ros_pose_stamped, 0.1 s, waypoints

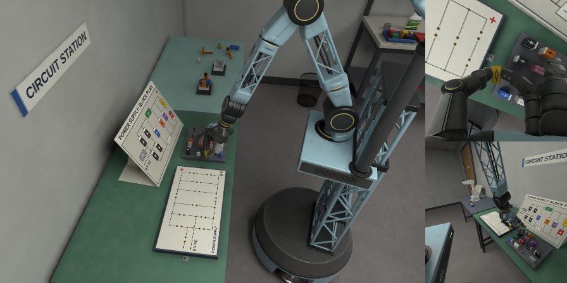R 583 203 95, 32 16 -93, 59 -81 6, 11, tips 0 -18 175, 30 103 173, 0 16 177, -30 103 173. Camera 243 1141 1127, 23 -68 -70, -94 -35 2
pose: {position: {x: 0.5825, y: 0.2033, z: 0.0947}, orientation: {x: -0.933, y: -0.310, z: -0.183, w: 0.027}}
gripper: {position: 0.0108}
thumb: {thumb_x: 0.0000, thumb_y: -0.0177, thumb_z: 0.1749}
index: {index_x: 0.0303, index_y: 0.1030, index_z: 0.1734}
middle: {middle_x: 0.0000, middle_y: 0.0163, middle_z: 0.1770}
ring: {ring_x: -0.0303, ring_y: 0.1030, ring_z: 0.1734}

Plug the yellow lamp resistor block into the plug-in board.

pose: {position: {x: 0.5854, y: 0.2203, z: 0.0959}, orientation: {x: -0.945, y: -0.258, z: -0.198, w: 0.024}}
gripper: {position: 0.0001}
thumb: {thumb_x: 0.0000, thumb_y: 0.0104, thumb_z: 0.1601}
index: {index_x: 0.0303, index_y: 0.1074, index_z: 0.1705}
middle: {middle_x: 0.0000, middle_y: -0.0260, middle_z: 0.1510}
ring: {ring_x: -0.0303, ring_y: 0.1074, ring_z: 0.1705}
